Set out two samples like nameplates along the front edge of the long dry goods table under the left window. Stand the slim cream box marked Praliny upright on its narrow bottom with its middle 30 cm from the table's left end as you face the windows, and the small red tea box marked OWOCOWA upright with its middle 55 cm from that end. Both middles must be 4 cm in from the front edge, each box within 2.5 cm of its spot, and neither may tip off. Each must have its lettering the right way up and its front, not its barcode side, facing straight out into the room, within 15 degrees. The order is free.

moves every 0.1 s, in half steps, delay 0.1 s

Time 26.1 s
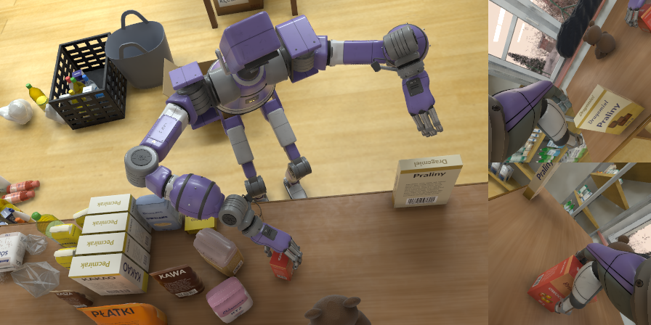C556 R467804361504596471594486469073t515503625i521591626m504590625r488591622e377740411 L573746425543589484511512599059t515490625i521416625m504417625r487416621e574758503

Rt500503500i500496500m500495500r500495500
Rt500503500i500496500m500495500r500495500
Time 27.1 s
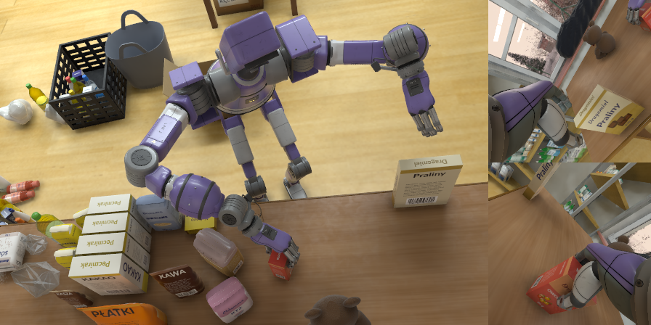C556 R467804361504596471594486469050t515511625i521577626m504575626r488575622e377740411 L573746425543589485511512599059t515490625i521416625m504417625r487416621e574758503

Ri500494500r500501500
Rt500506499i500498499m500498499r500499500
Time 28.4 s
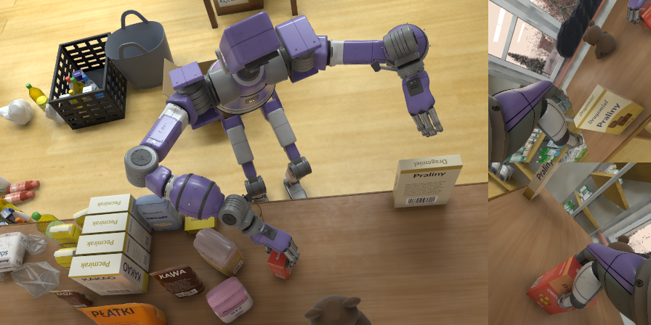C556 R467804361504596471594486469045t516512624i521573625m504572625r487572621e377740411 L573746425543589485511512599059t515490625i521416625m504417625r487416621e574758503

R524456523500518500500
R535458535500526500500
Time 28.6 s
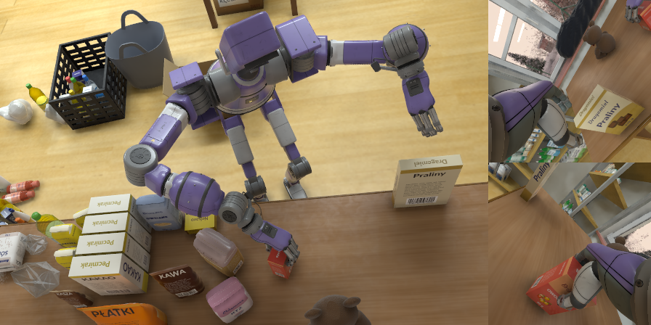C556 R468800362504596471593486467045t516512624i521573625m504572625r487572621e377738411 L573746425543589485511512599059t515490625i521416625m504417625r487416621e574758503

R542468543500534500500
R551476548500538500500
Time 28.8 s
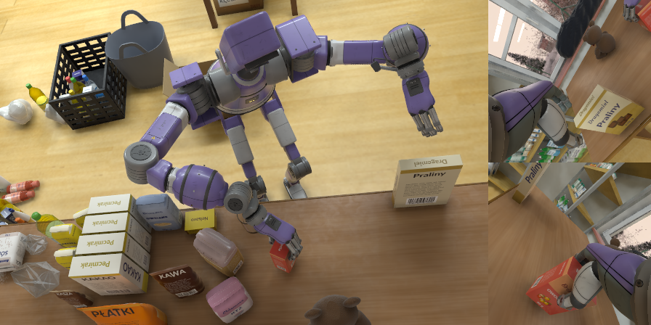C556 R471796365501596471590487458045t515512624i521573625m504572625r487572621e380736411 L573746425543589485511512599059t515490625i521416625m504417625r487416621e574758503

R553484552500538500500
R555492553500536500500e579476491
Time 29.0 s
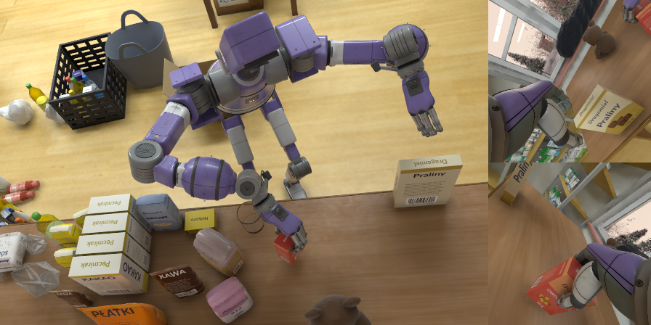C556 R476793370497596471583487446045t515512624i521573625m504572625r487572621e385734410 L573746425543589485511512599059t515490625i521416625m504417625r487416621e574758503

R553494552500536500500e589478494
R555496553500538500500e596480498
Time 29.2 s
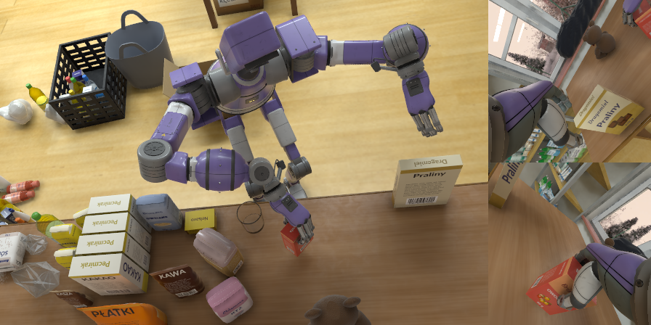C556 R482792376493596472575486436045t515512624i521573625m504572625r487572621e393731409 L573746425543589485511512599059t515490625i521416625m504417625r487416621e574758503

R553498552500538500500e597484504
R555504553500536500500e603490509
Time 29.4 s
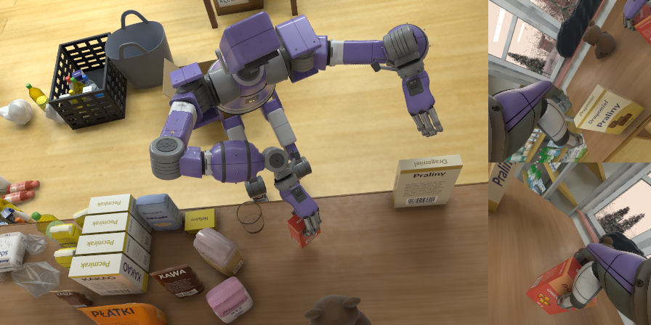C556 R488792381489596473566486426045t515512624i521573625m504572625r487572621e403729408 L573746425543589485511512599059t515490625i521416625m504417625r487416621e574758503

R553506552500536500500
R551508551500536500500
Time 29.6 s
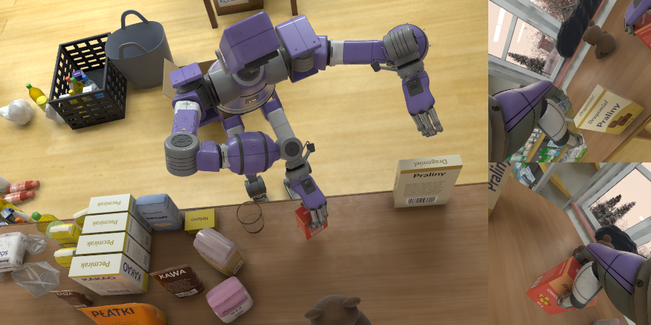C556 R493792387486596475555486418045t515512624i521573625m504572625r487572621e414728409 L573746425543589485511512599059t515490625i521416625m504417625r487416621e574758503

R551508551500536500500
R550510550500536500500
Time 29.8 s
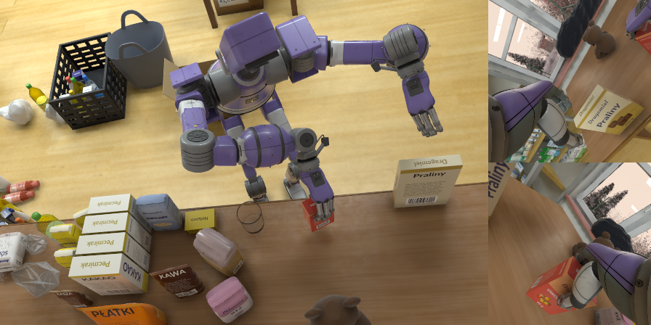C556 R499793393482596477543486411045t515512624i521573625m504572625r487572621e425728411 L573746425543589485511512599059t515490625i521416625m504417625r487416621e574758503

R551510548500536500500e595528532
R545512542500536500500e583546528
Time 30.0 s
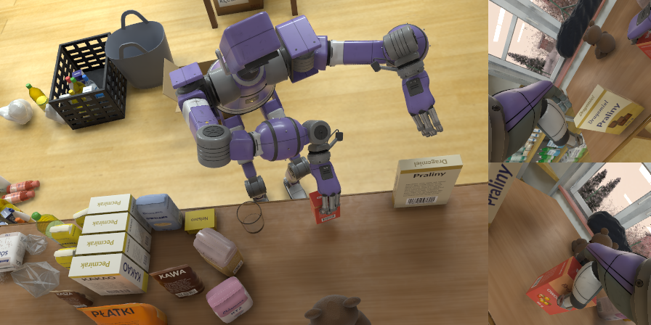C556 R504794398479596479531486406045t515512624i521573625m504572625r487572621e435729414 L573746425543589485511512599059t515490625i521416625m504417625r487416621e574758503

R537516536500534500500e568548526
R527514525500526500500e550538522
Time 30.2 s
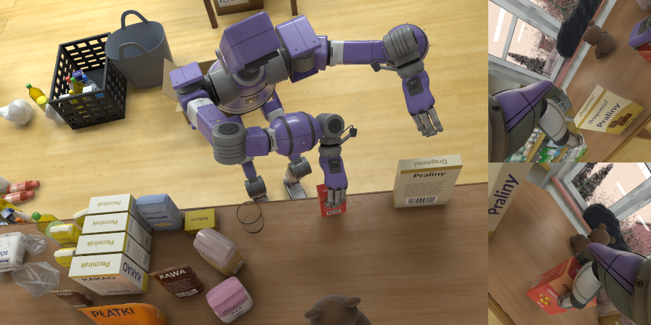C556 R509795403477596483518486402045t516512624i521573625m504572625r487572621e444734417 L573746425543589485511512599059t515490625i521416625m504417625r487416621e574758503

R519508518500518500500e535530516
hold
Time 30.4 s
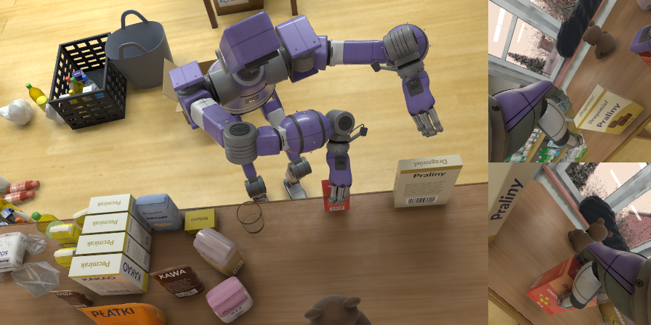C556 R512797406475596485507487401045t515512624i521573625m504572625r487572621e450739420 L573746425543589485511512599059t515490625i521416625m504417625r487416621e574758503

hold
R498500499
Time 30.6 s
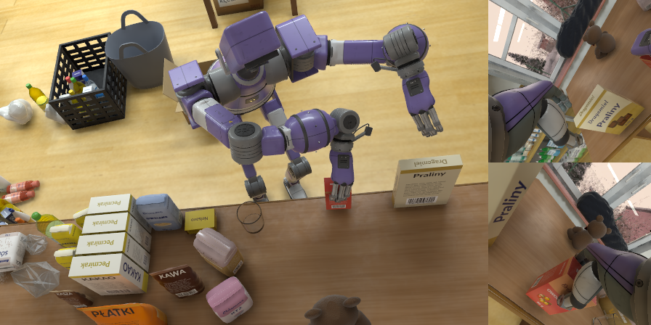C556 R513797407474596486504487401045t515512624i521573625m504572625r487572621e452741421 L573746425543589485511512599059t515490625i521416625m504417625r487416621e574758503

R500500500m500494499r500499500
hold
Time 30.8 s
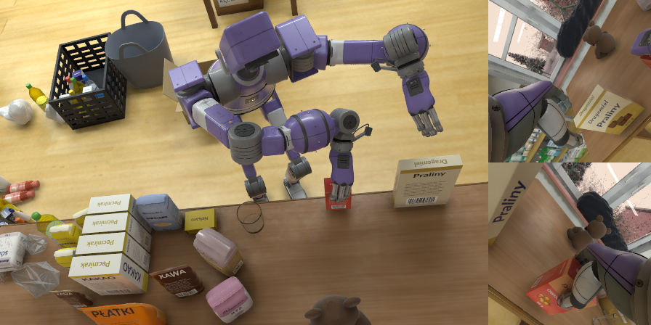C556 R513797407475596486504487401045t515512624i521573625m504572625r487572621e452741421 L573746425543589485511512599059t515490625i521416625m504417625r487416621e574758503

R501506498
R498514499500498500500e497520494
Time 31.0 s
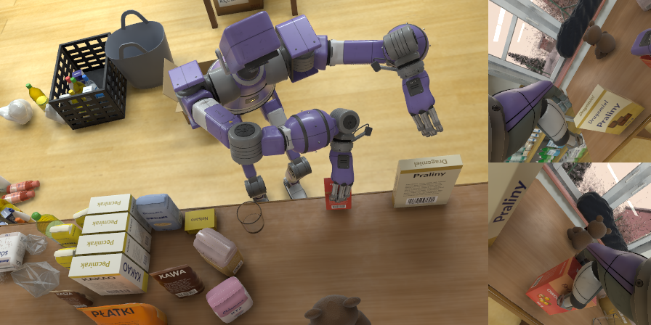C556 R513797407474596486504487401045t515512624i521573625m504572625r487573622e452741421 L573746425543589485511512599059t515490625i521416625m504417625r487416621e574758503

R497522498500494500500e494536487
R496528495500494500500e494542487
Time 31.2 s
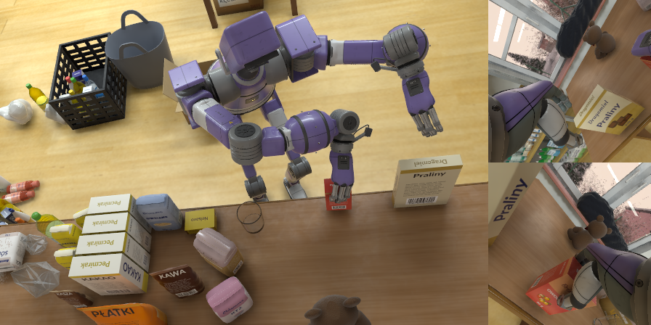C556 R513799407475596486504486401045t515512624i521573625m504572625r487573622e452742421 L573746425543589484511512599059t515490625i521416625m504417625r487416621e574758503

R498526496498496499500e493532492
R498522499e496524495
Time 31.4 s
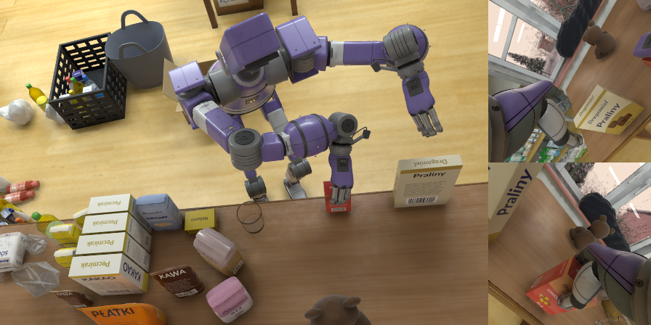C556 R513802406475596485507487401045t515512624i521573625m504572625r487573622e451747419 L573746425543589485511512599059t515490625i521416625m504417625r487416621e574759503

R500518500500498500500e501518498
R500512500
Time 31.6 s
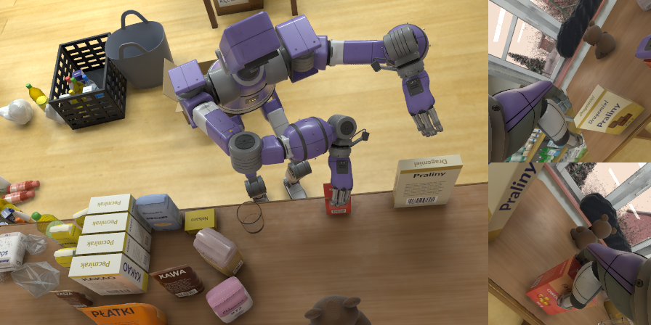C556 R513804406475596484507486401045t515512624i521573625m504572625r487573622e451749418 L573746425543589484511512599059t515490625i521416625m504417625r487416621e574758503

hold
hold
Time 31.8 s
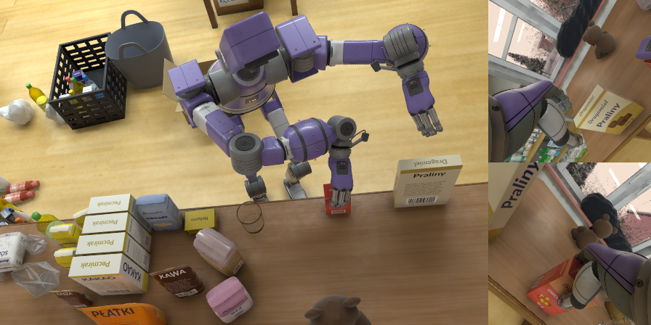C556 R513805406475596484508486401045t515512624i521573625m504572625r487573622e451750418 L573746425543589484511512599059t515490625i521416625m504417625r487416621e574758503

Rt500507500i500496499m500497499r500499500
Rt500499500i500499500m500499500r500499500
Ri500501500m500501500r500501500
Rt500499500i500502500m500502500r500502500
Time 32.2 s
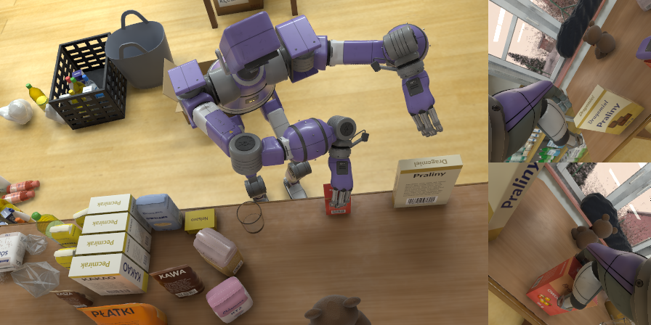C556 R513805406475596484508486401048t515511624i521573625m504573625r487573622e451750418 L573746425543589484511512599059t515490625i521416625m504417625r487416621e574758503

Rt500499500i500502500m500502500r500503500
Rt500498500i500503500m500503500r500503500
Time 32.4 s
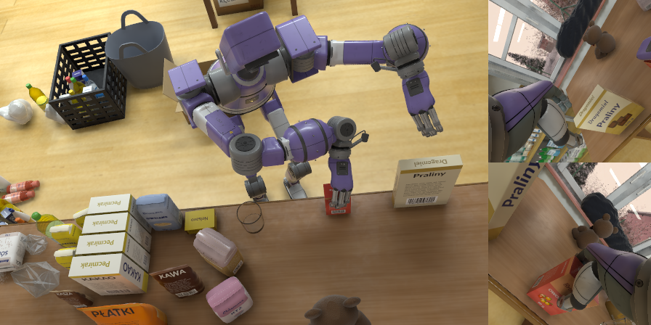C556 R513805406475596484508486401050t515510624i521575625m503574625r487574622e451751418 L573746425543589485511512599059t515490625i521416625m504417625r487416621e574758503

Rt500493500i500511500m500511500r500511500
Rt500489500i500515500m500516500r500516500
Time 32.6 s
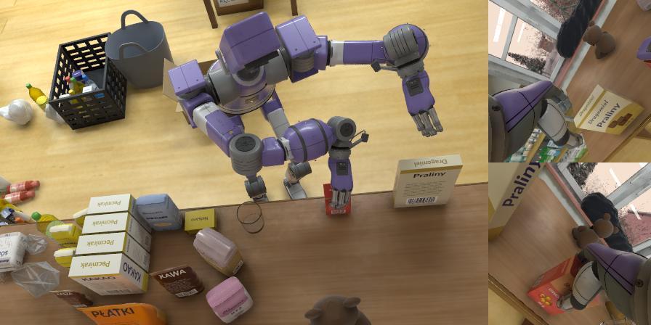C556 R513806406475596484508486401053t515509624i521577626m503576625r487577622e451751418 L573746425543589485511512599059t515490625i521416625m504417625r487416621e574758503

Rt500493500
Rt500499500
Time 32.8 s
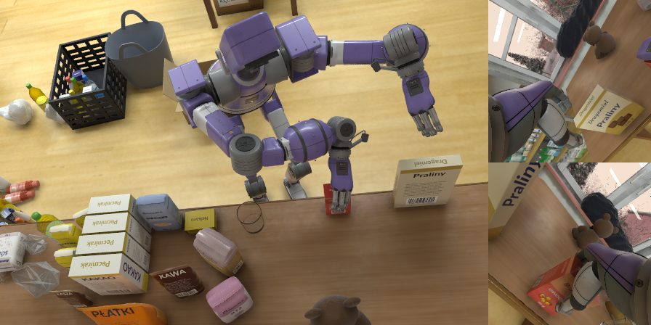C556 R513806406475596484508486401072t515501624i521588626m503588625r487588622e451751418 L573746425543589484511512599059t515490625i521416625m504417625r487416621e574758503

hold
hold
R501492498
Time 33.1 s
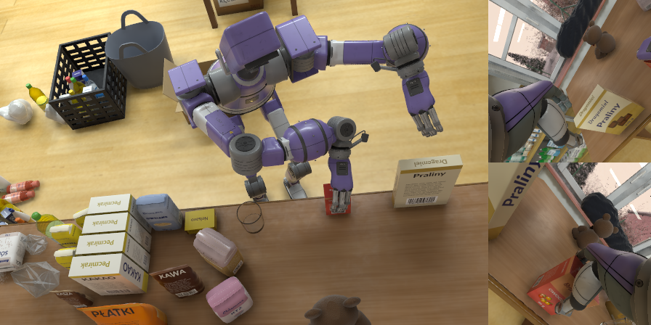C556 R513806406475596484508486401074t515502624i521590625m503591625r487591622e451751418 L573746425543589484511512599059t515490625i521416625m504417625r487416621e574758503

R503480499
R507460500
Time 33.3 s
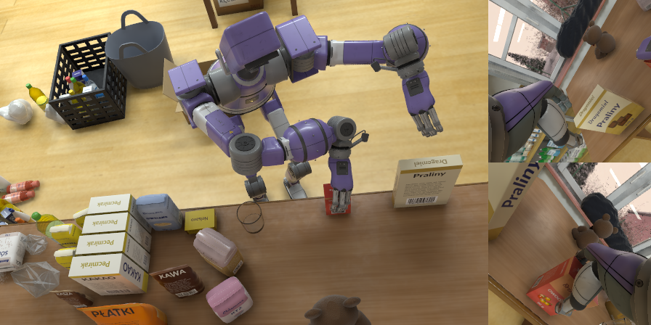C556 R513804406475596484508486401074t515502624i521590625m503591625r487591622e451750418 L573746425543589485511512599059t515490625i521416625m504417625r487416621e574758503

R511438502
R513422501
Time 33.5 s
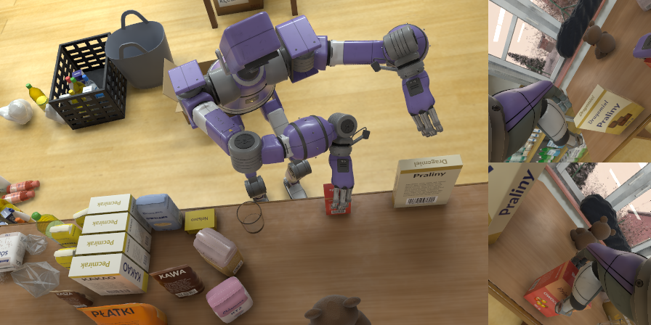C556 R514799406475596484508486401074t515502624i521591625m503591625r487591622e451748419 L573746425543589485511512599059t515490625i521416625m504417625r487416621e574758503

R513418498
R511422490495498501500
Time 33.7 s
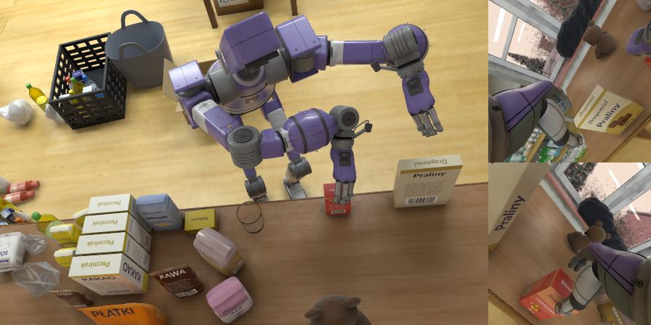C556 R515791406475596484508486401074t515502624i521591625m503591625r487592622e451744420 L573746425543589485511512599059t515490625i521416625m504417625r487416621e574758503

R507428476486496501500
R504440470481496501500
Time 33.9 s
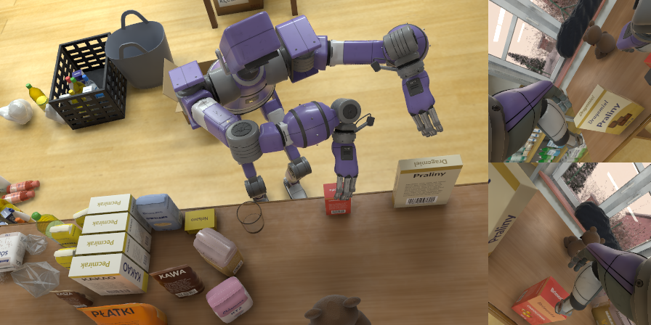C556 R516783405475595482509483402074t515502624i521591625m503591625r487592622e452739421 L573746425543589485511512599059t515490625i521416625m504417625r487416621e574758503

R502456469482496499500
R500476479488496500500
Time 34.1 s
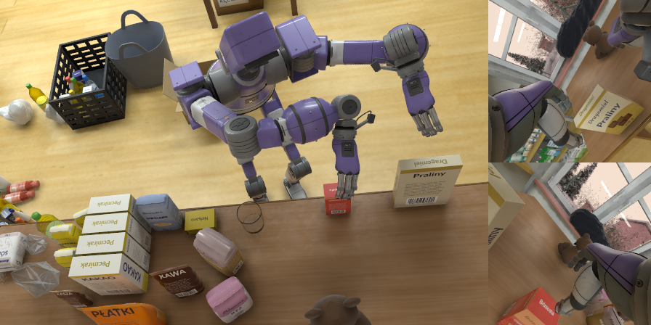C556 R516776401475594475511477403074t515502624i521591625m503591625r487592622e452735422 L573746425543589484511512599059t515490625i521416625m504417625r487416621e574758503

hold
hold
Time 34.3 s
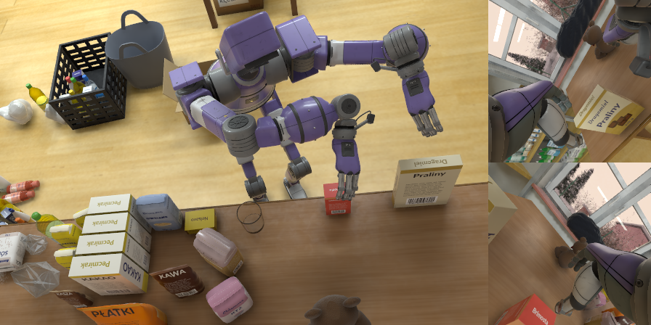C556 R516774399476593471512473404074t515502624i521591625m503591625r487592622e451733422 L573746425543589485511512599059t515490625i521416625m504417625r487416621e574758503

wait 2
R501500498
hold
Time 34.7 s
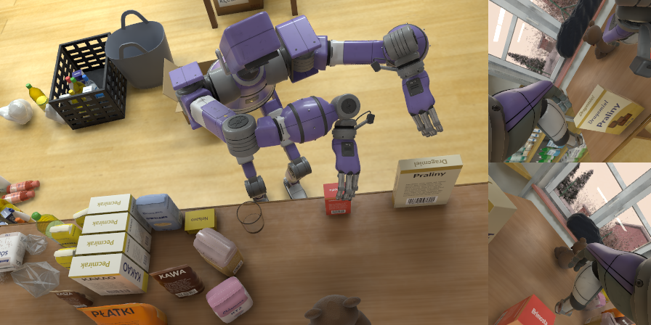C556 R516774399476593471512473404074t515502624i521591625m503591625r487592622e451733422 L573746425543589485511512599059t515490625i521416625m504417625r487416621e574758503

R500500500
hold
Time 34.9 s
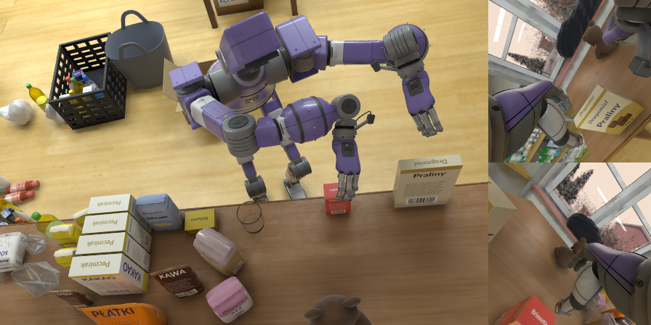C556 R516774399476593471512473404074t515502624i521591625m503591625r487592622e451733422 L573746425543589485511512599059t515490625i521416625m504417625r487416621e574758503

hold
hold
